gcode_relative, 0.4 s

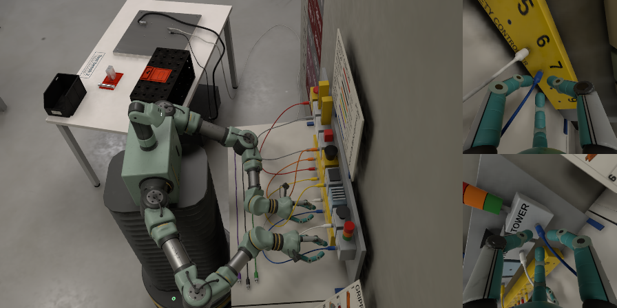R 619 -356 1044, 94 -1 -34, -34 1 -94, 28, tips 0 -22 147, 19 11 146, -20 11 147. L 618 -109 883, 94 0 -33, 33 0 94, 28, tips 0 22 146, 19 -11 146, -19 -11 147. Base. Camera 447 -1100 2553, -7 62 -78, 99 -2 -11

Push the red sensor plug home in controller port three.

T1 G91 G1 X-50.3 Y-0.5 Z11.7 A1.0 B11.1 C-7.3 S28.2
T2 G91 G1 X-50.4 Y-1.8 Z47.4 A-0.4 B6.0 C1.0 S28.4
